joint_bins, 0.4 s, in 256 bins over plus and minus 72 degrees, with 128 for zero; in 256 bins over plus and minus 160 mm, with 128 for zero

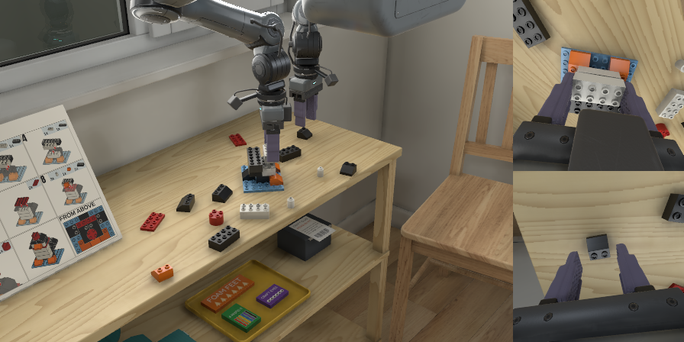R joints 59 47 -96 96 -62 -23 125, 399 -259 57, 0 1 -100, -15 99 1, 46. L joints 71 2 -115 95 -67 -20 51, 305 -22 77, 0 2 -100, -74 67 2, 62. Torso joints 498. Base. Camera -604 938 719, 63 -62 -47, -72 -70 -3

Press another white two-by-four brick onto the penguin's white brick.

128 128 128 128 128 128 128 126 128 128 128 128 128 128 127 142 128 128 128 128
